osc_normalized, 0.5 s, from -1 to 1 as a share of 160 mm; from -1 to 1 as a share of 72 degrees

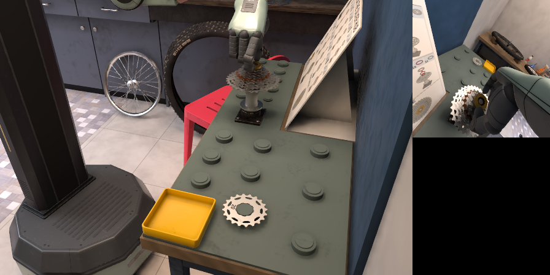R 677 122 144, 0 0 -100, 21 -98 0, 24, tips 22 26 128, 22 86 130, 8 53 89, -13 48 80. Camera 1033 -659 530, -44 69 -57, 85 52 -3

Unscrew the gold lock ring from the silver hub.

[0.000, 0.000, 0.000, 0.000, 0.000, 0.000, 0.69, 0.000, 0.031, 0.000, 0.008, -0.054, -0.007, 0.000, 0.000, 0.000, 0.000, 0.000, 0.000]
